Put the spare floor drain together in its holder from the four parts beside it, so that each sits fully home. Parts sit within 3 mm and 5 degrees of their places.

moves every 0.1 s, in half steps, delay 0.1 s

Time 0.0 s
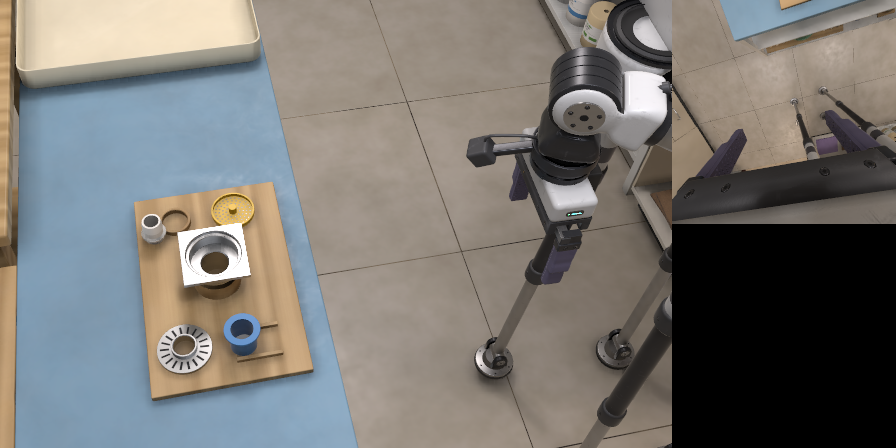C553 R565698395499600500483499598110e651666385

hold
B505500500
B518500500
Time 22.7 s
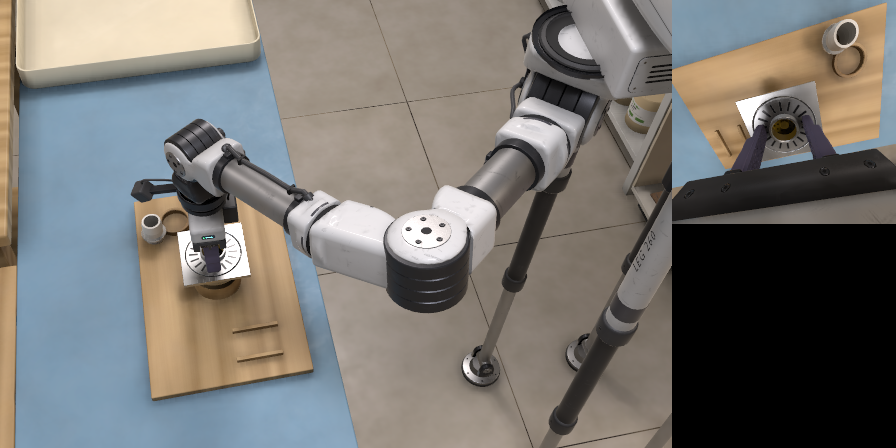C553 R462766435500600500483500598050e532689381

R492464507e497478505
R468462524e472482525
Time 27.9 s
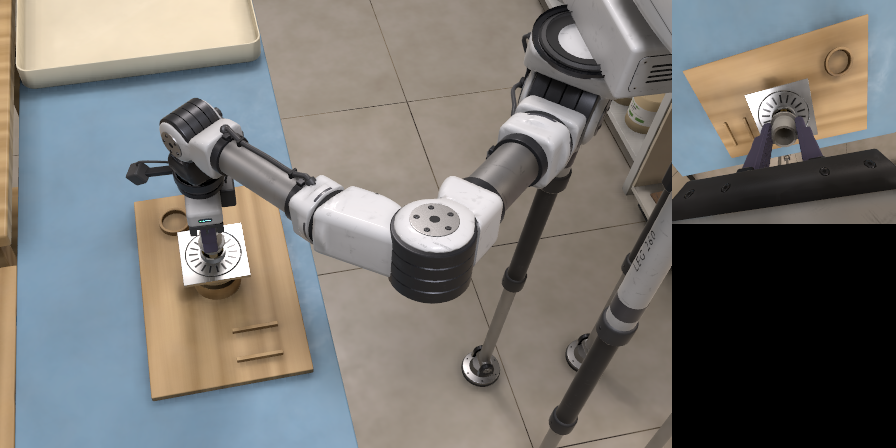C553 R462758435500600500482500598031e533685381

R500520500e498502502
R502518500
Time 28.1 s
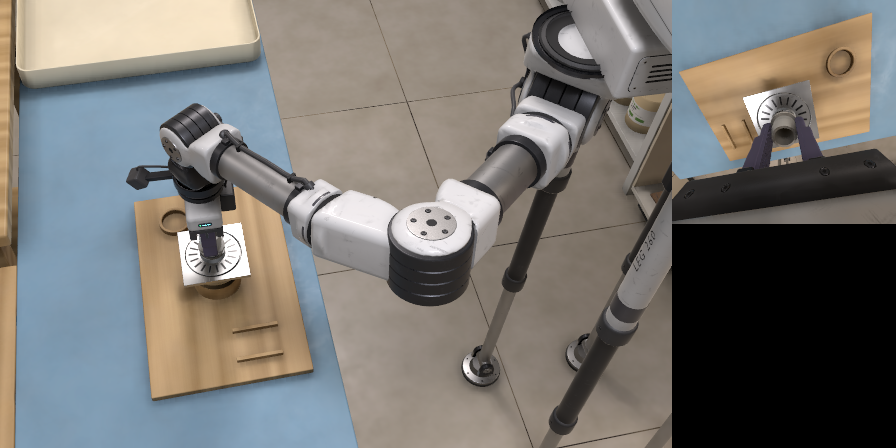C553 R462761435500600500482500598031e532686381

R500510500
hold
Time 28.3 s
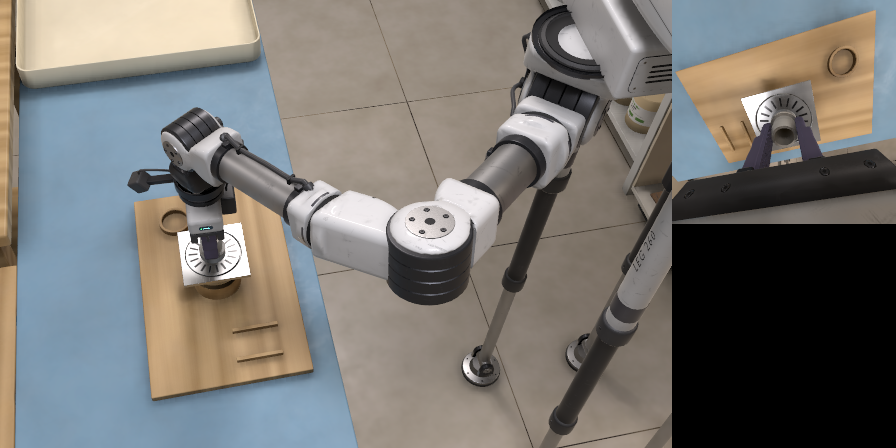C553 R462761435500600500482500598031e532686381

hold
R500504500500500500519
hold
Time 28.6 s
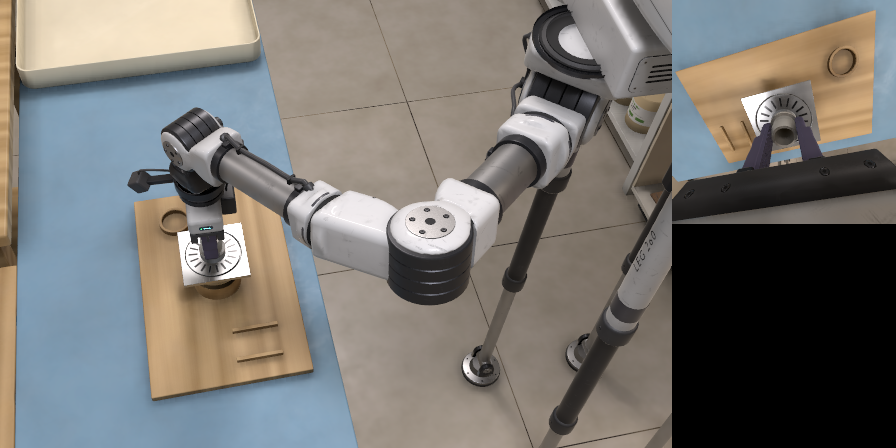C553 R462761435500600500482500598031e532686381

hold
hold
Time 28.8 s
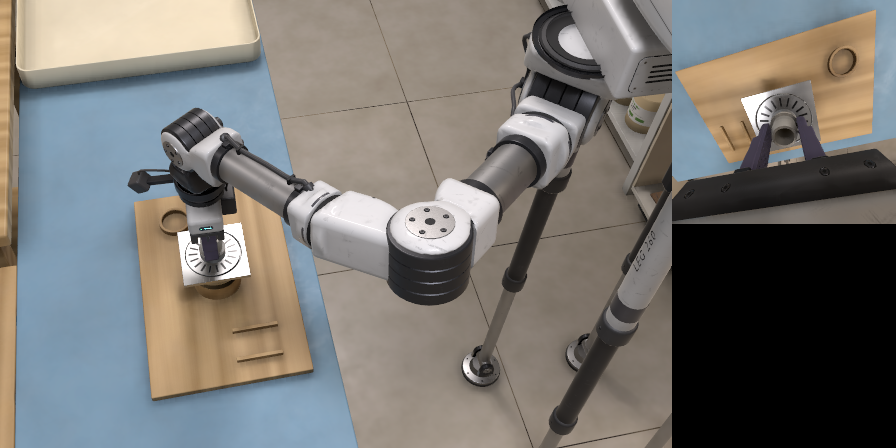C553 R462762435500600500482500598043e532686381

hold
hold
R500488500
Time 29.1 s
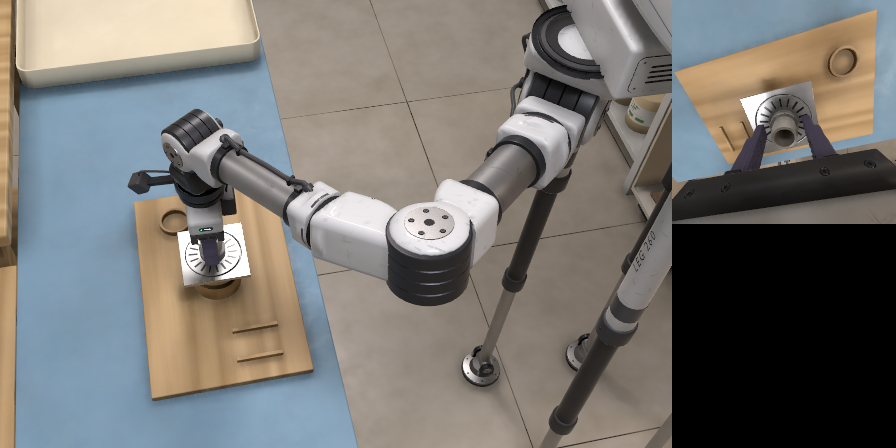C553 R462762435500600500482500598050e532686381

R500468500
R500442500500500500540
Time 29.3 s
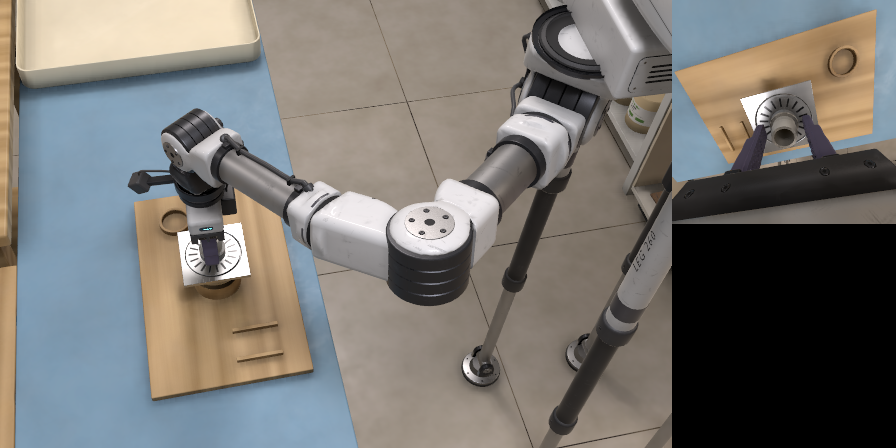C553 R462761435500600500482500598050e532686381

R500418500500500500540
R500416500500500500540e509456504
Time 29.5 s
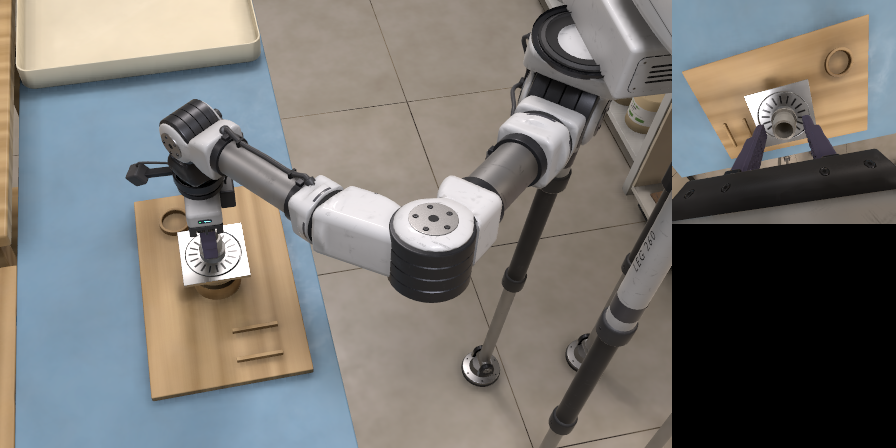C553 R462756435500600500482500598050e533684381

R500430500500500500540e507460506
R500454500500500500540
